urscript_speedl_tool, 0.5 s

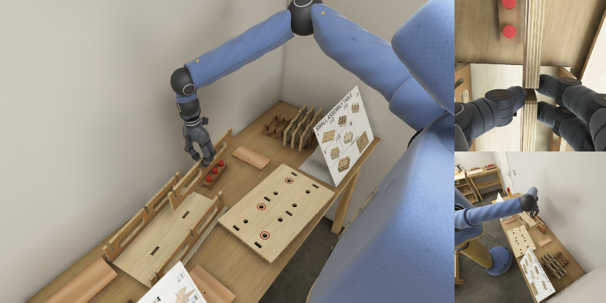R -143 859 908, 8 100 -3, 84 -8 -53, 6, tips 0 -15 176, 15 13 178, -15 14 177. Base. Camera 1083, -3 67 74, 100 5 0

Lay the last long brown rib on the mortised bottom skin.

speedl(in_tool([-0.232, -0.013, -0.003, -0.01, 0.01, 0.00]), a=5)
rq_move(255)
set_thumb([0.000, 0.000, 0.000])
set_index([0.000, 0.000, 0.000])
set_middle([0.000, 0.000, 0.000])
set_base([0.000, 0.000, 0.000])
